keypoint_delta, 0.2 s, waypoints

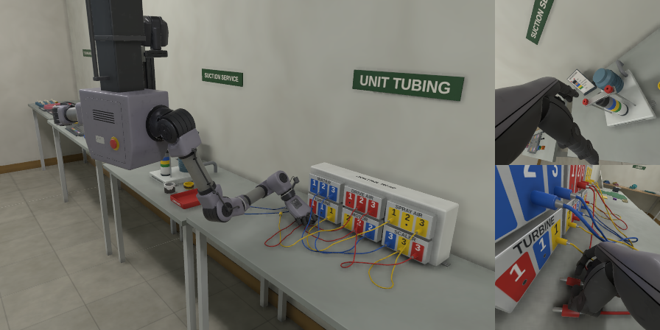R 262 726 1464, 29 91 28, 57 7 -82, 9, tips 16 30 109, 22 63 109, 5 43 74, -11 40 66, -27 37 60. L -545 431 2017, -22 94 27, -49 14 -86, 96, tips 15 12 123, 26 -105 124, 5 -106 125, -16 -106 122, -40 -102 103. Base. Camera 730, 0 31 95, 100 -1 0

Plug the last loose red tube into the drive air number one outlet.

R501507500501501495496501503t500501500i500499500m500500500r500500500l500500500 L500500500 B500500500
